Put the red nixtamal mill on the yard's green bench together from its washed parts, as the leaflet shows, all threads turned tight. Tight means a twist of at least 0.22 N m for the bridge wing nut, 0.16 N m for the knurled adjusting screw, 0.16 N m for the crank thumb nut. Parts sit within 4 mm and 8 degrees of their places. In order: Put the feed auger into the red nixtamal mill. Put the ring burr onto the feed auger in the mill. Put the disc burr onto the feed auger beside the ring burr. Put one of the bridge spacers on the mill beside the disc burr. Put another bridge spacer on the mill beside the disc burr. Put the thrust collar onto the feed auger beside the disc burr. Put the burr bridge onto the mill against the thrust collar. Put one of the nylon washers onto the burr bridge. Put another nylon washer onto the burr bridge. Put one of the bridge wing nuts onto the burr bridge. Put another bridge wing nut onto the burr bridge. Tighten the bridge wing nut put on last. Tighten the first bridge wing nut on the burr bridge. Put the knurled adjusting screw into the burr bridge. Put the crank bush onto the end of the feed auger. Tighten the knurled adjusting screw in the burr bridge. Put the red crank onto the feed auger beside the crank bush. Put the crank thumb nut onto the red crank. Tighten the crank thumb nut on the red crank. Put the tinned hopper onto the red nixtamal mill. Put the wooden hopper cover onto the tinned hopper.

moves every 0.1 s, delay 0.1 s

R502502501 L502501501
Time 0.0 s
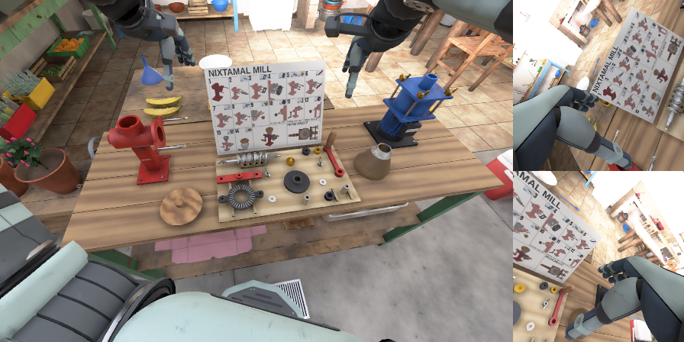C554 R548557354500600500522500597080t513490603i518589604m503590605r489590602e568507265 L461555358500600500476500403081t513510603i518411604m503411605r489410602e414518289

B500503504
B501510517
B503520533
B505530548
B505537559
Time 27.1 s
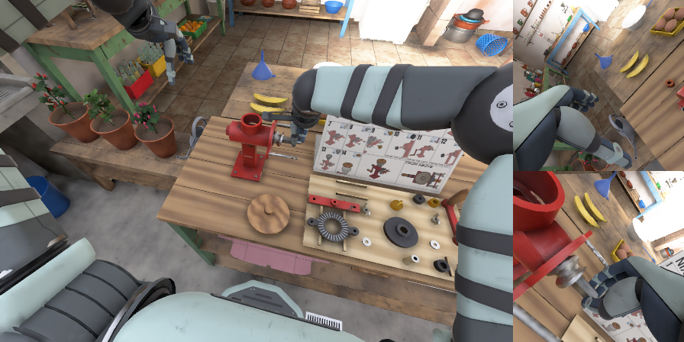C555 R525606356496598480523520595012t513525604i519551606m503549604r490545603e551527286 L455563374500600500476500403081t513510603i518411604m503411605r489410602e413522293

R486500504483500505500
R487500503484500504500
R488499502486499503500
R492499500492499502500
R496498499497500501500
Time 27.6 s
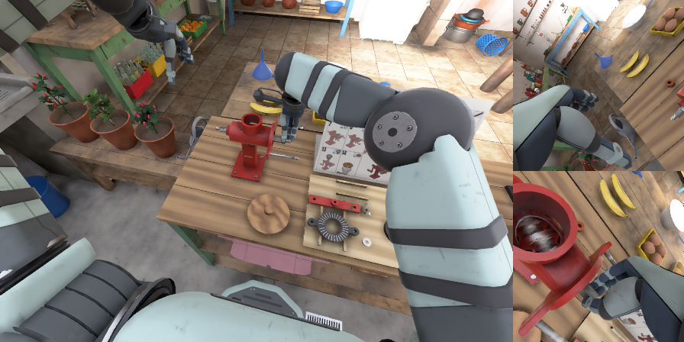C555 R518606357489588453520548585012t512525604i516551606m503550604r489545602e538538291 L455563374500600500476500403081t513510603i518411604m503411605r489410602e413522293

hold
hold
Rt502515495i501489496m500498500r501497499
Rt501505499i500496499m500499500r500499500
Rt500499500i499500500m500500499r500501500
Ri499500500m500501500
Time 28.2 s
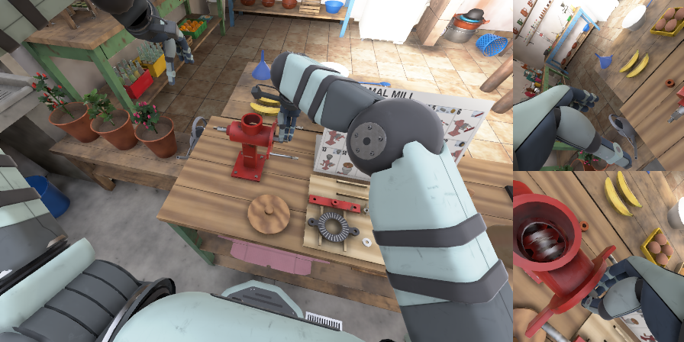C555 R518606357489587452520549585015t513524604i516553606m503551605r489546602e538539291 L455563374500600500476500403081t513510603i518411604m503411605r489410602e413522293

Rt500499500i500500499r500501500
Rt500499500i500500499m500501500r500501500
Rt500497500i500502500m500503500r500503500
Rt500494500i500508500m500508500r500508499
Rt500492500i501512499m500511500r501511500
Ri501509499r501513500
Ri501504500m501505500r500510500
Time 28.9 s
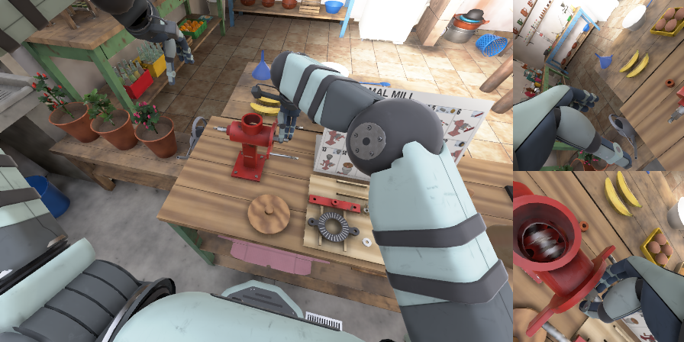C555 R518606357489587452520549585029t512518604i516561606m503559605r489554602e538539291 L455563374500600500476500403081t513510603i518411604m503411605r489410602e413522293

Ri501500500r500506500
hold
hold
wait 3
R515492495m500502501
R527484492
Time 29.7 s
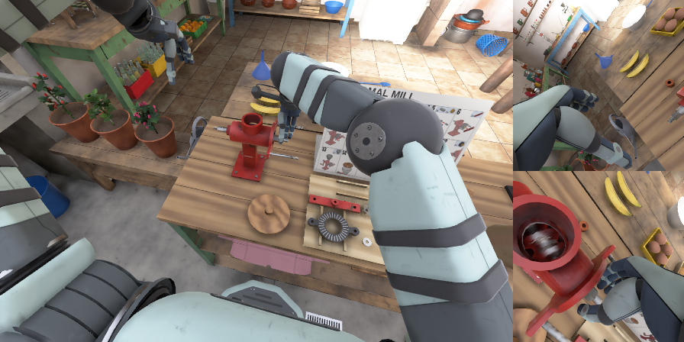C555 R518606357489587452520549585036t512515604i517564605m504563605r489564602e539538291 L455563374500600500476500403081t513510603i518411604m503411605r489410602e413522293

R531481491m500501500
R526484491m500499499
R515490494
R505497497
hold
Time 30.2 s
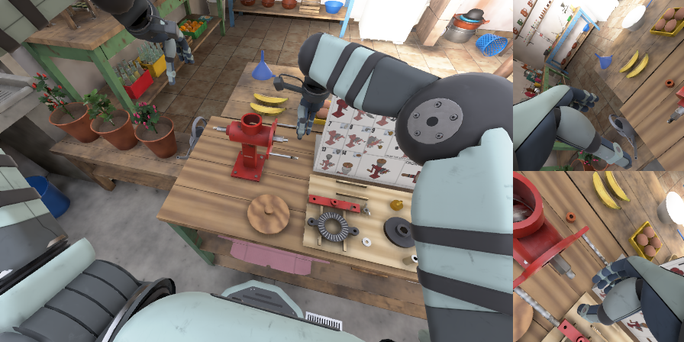C555 R529598355489587452520549585036t512515604i517564605m504564605r489564602e547531288 L455562374500600500476500403081t513510603i518411604m503411605r489410602e413522294

hold
hold
hold
hold
R501500498
